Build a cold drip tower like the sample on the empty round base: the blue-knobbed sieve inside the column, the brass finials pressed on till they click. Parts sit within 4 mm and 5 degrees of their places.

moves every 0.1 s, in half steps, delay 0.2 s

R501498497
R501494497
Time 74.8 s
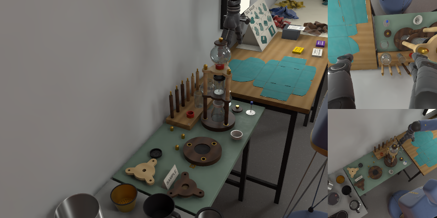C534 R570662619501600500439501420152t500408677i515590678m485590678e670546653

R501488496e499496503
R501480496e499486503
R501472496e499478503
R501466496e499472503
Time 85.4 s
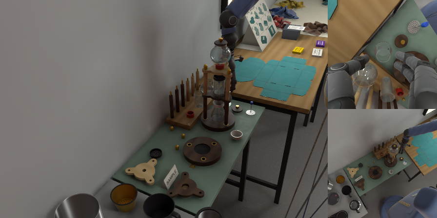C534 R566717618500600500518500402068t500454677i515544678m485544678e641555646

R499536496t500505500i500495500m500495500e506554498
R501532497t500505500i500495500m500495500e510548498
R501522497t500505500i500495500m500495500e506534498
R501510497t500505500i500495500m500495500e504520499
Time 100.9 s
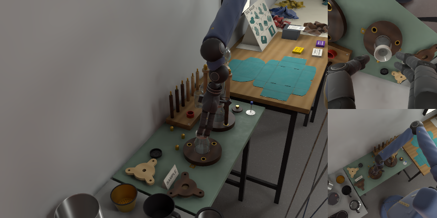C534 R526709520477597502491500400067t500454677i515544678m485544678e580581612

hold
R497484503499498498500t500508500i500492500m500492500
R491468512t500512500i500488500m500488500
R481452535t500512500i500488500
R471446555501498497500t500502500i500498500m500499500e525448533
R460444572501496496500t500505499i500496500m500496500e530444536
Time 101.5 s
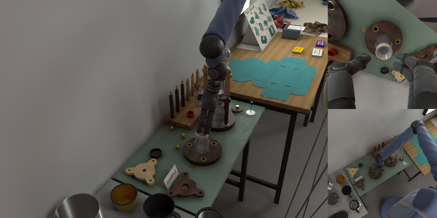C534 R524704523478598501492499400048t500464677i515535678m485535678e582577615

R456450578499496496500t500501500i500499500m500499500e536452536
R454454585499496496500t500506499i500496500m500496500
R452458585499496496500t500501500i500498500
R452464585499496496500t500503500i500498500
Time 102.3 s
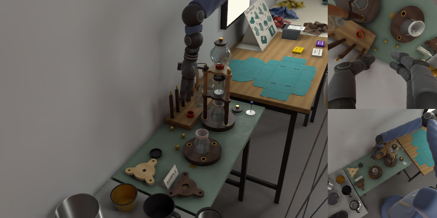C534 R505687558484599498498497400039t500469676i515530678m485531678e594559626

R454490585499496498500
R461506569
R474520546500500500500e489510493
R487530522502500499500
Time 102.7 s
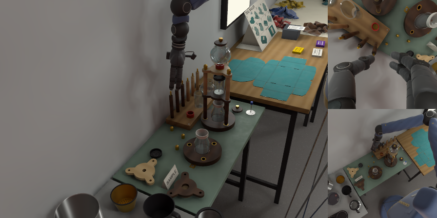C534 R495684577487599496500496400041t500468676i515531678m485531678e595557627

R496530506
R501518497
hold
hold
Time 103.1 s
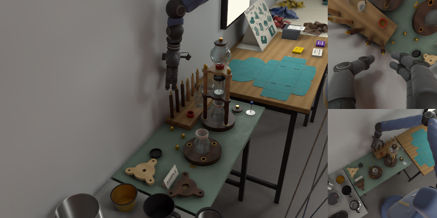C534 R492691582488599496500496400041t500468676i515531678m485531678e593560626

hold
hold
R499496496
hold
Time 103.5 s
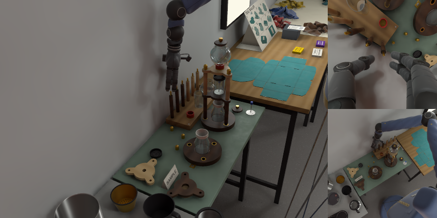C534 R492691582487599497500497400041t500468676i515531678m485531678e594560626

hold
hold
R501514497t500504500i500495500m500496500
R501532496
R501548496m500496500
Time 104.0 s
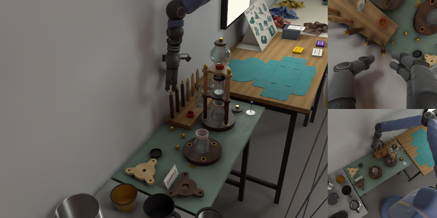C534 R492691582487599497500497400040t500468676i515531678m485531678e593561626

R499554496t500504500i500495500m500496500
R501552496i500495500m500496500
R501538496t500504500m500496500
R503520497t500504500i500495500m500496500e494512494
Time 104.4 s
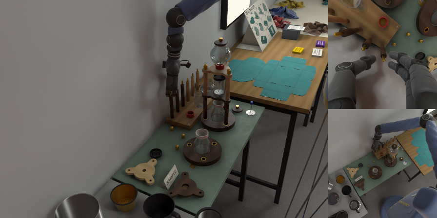C534 R492702582488599496500496400030t500473676i515525678m485526678e591568624

Ri500495500m500496500
Rt500504500i500495500m500496500
Ri500495500m500496500
R499496498t500503500i500495500m500496500
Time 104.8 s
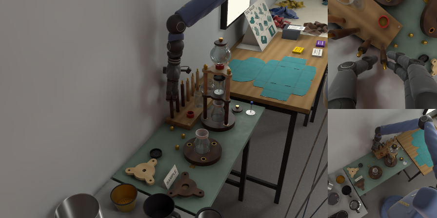C534 R492707582487599497500497400020t500477676i515519678m485521678e591569623

Rt500504500i500495500m500496500
Ri500495500m500496500
R501494497t500504500i500495500m500496500
R501482497t500499500i500495500m500496500
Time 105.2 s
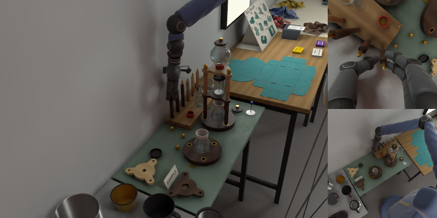C534 R492707582487599497500497400011t500481676i515514678m485517678e591569623

R501468497t500501500i500499500m500499500
R502458495t500504498i500498498m500498498
R505452485t500508497i500497498m500497498
R513450459499502498500m500496498
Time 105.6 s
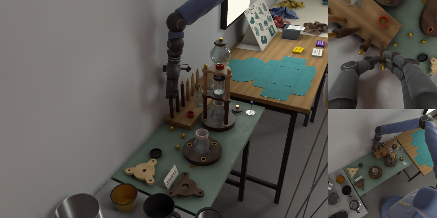C534 R492702582487599497500497400009t500481677i515511678m485515678e592566624

R520452433i500497499m500495499
R527462411499504498500e481488488
R531476404501506496500m500494498e477492485
R530484402501506496500t500506498i500497499e468502477
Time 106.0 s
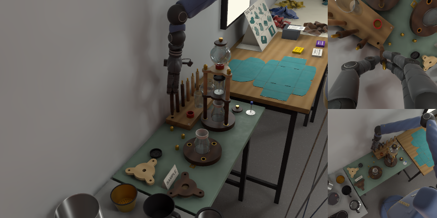C534 R495692572487599496499496400006t500484675i515510677m485515678e591562624

R532492401499506496500e468508476
R530500402499506496500
R532512405
R524526421499504498500
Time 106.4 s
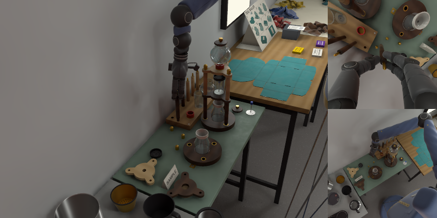C534 R501690551489599497494496400006t500484676i515510677m485515678e584562619

R516536445499504498500
R508538469
R504534488
R501518497
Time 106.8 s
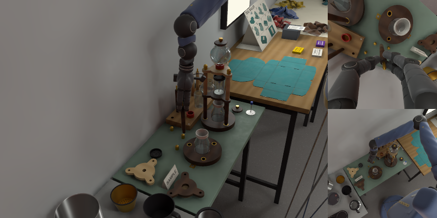C534 R506696536491600497491496400006t500484676i515510677m485515678e579569614

R502504499
hold
hold
R507498489
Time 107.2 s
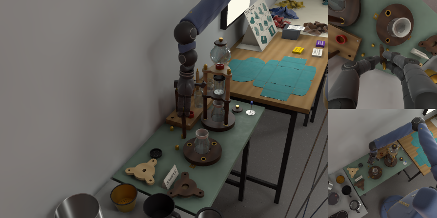C534 R506700536491600497491496400006t500484676i515510677m485515678e579571614

R512500481498500501500
R518502472
R520504467498500501500e499508498
R519504470e500506500
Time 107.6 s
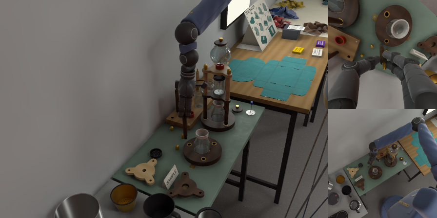C534 R508701534491599496491495400006t500484676i515510677m485515678e579572614

R513502476498498501500e503508501
R508504486e503508501
R502508495
R501512497
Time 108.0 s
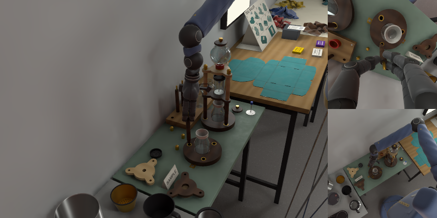C534 R511702528490599495492494400006t500484676i515510677m485515678e579573613

R501516497
R501520497
R501524497
R501516497
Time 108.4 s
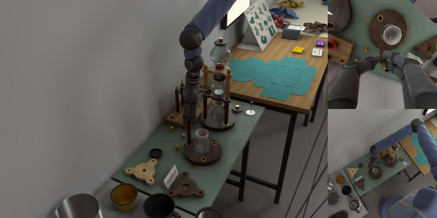C534 R511706528490599495492494400006t500484676i515510677m485515678e579576612

hold
hold
Rt500504499i500498500
R501496497t500501500i500499500m500498500
Rt500499500i500501500m500501500
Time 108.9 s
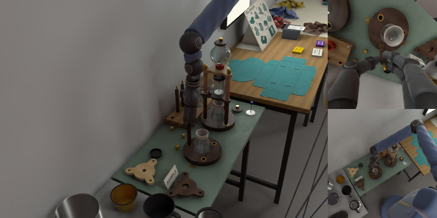C534 R511708528490599495492494400006t500484676i515510677m485515678e579578612

Rt500498500i500502500m500502500
R499496496t500497500i500504500m500504500
R501492496t500496500i500505500m500504500
R501478497t500487500i500519500m500513500
R501464497m500512500
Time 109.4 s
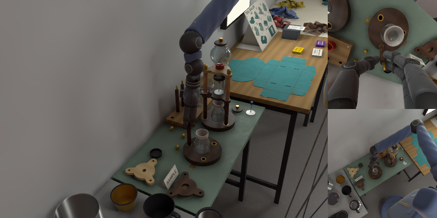C534 R511708528490599495492494400011t500481676i515512678m485518678e579577612

R501450497e500468506
R501442497t500496500e501462508
R495438504e503462509
R490444512e506466511
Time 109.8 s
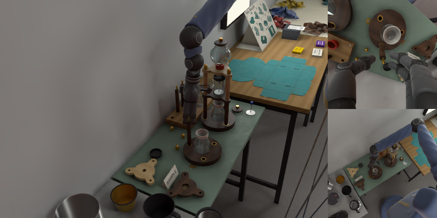C534 R511700528490599495492494400038t500469676i515529678m485530678e579571614

R473450537e512466515
R458458560500498500500e517472517
R450464580501498502500e523470522
R452472585501498502500
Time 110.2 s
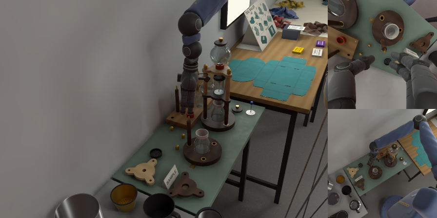C534 R507689534490599495492494400040t500468676i515530678m485530678e581563617

R459476592503498501500
R466478593503496501500
R475484594503496501500
R486486601503496501500e532486524
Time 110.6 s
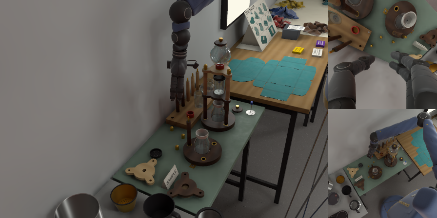C534 R496683557489599495495494400040t500468676i515530678m485530678e587558621

R499488603e540486528
R511492600501498504500e548494533
R522496601501496504500e555496535
R533500597503496501500e552500532
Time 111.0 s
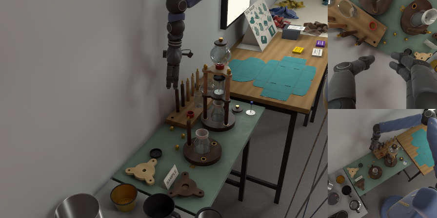C534 R495681577489599495497495400040t500468676i515530678m485530678e596555628

R538506593503498501500e556502531
R543514589503498501500e560506529
R538522569e542512521
R529532551e528520513
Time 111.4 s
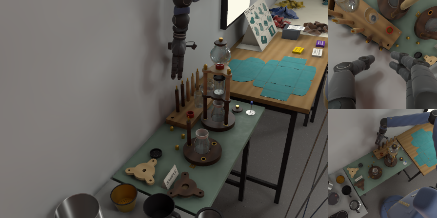C534 R503683600488599496500496400040t500468676i515530678m485530678e609554635

R515536522e512524504
R506532504e499520498
R501516497
hold
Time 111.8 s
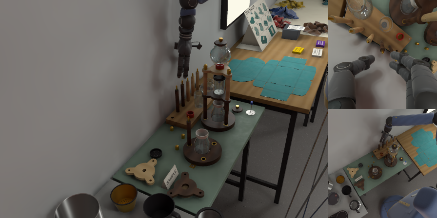C534 R507690608488599496500496400040t500468676i515530678m485530678e613558636

hold
hold
R501512497t500503500i500497500m500496500
R499530496t500504500i500496500m500495500
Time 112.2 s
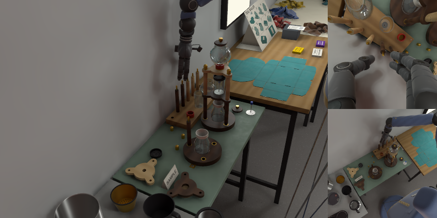C534 R507691608488599496500496400040t500468676i515530678m485530678e613558637

R499548496
R497552497501498502500t500504500i500496500m500495500
R501548496t500504500i500496500m500495500
R501536497m500495500
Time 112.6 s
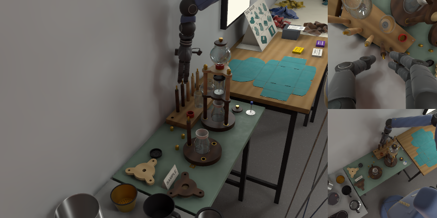C534 R507699608488599496501496400032t500472676i515527678m485526678e611564635

R501518497t500504501i500496501m500495500
Ri500496501m500495500
Rt500504500i500496500m500495500
R501496497t500505500i500494500m500495500
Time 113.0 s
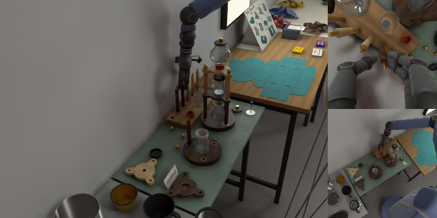C534 R507707608487599496501496400023t500476676i515523678m485520678e610567635

Rt500505500i500494500m500495500
Rt500505500i500495500m500495500
Rt500505500i500494500m500495500
R501494497t500501500i500494500m500495500
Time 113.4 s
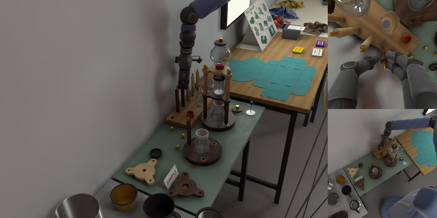C534 R507706608487599496501496400011t500482677i515517678m485515678e610567635

R501482497i500499500m500494500
R501466497t500503499i500498499m500499499e499482503
R501450497t500507497i500496498m500498498
R502440495t500510496i500494497m500497497
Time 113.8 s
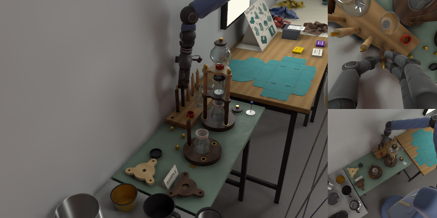C534 R507704608487599496501496400008t500482677i515514679m485510679e611565635

R501420496t500508497m500496498
R501404496501502497500e510450505
R501394496i500493498m500496499
R502398489t500508497
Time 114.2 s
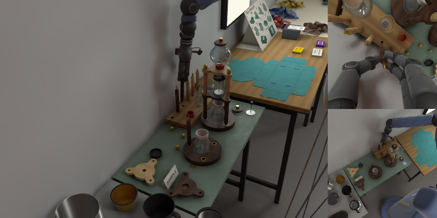C534 R507687608487599497501497400006t500484676i515515678m485511678e614556637

R506412464499502498500i500492497m500495498
R509422437e494460496
R514438416
R515450401499502498500
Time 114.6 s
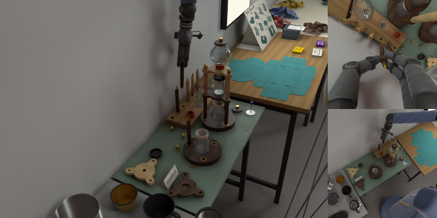C534 R508669603487599497499497400005t500485676i515514679m485511678e616546638

R515462395
R514468393
R517474394499502498500e461490480
R518480391499502496500e456490478
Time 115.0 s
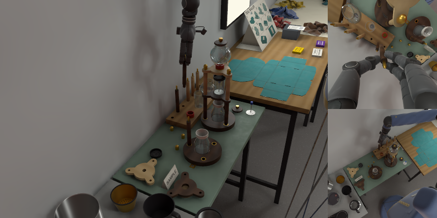C534 R511659579487599497498497400005t500485676i515514678m485511678e611542635

R518486391e452498475
R518492391499502498500e452506475
R515494390e449506472
R518500391499502498500e442508464
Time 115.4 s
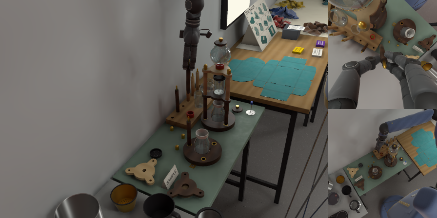C534 R514656559489599497497497400005t500485676i515514678m485511678e600541629

R518508391499502498500e441508462
R516512392499502498500
R517518394499502498500
R517526396
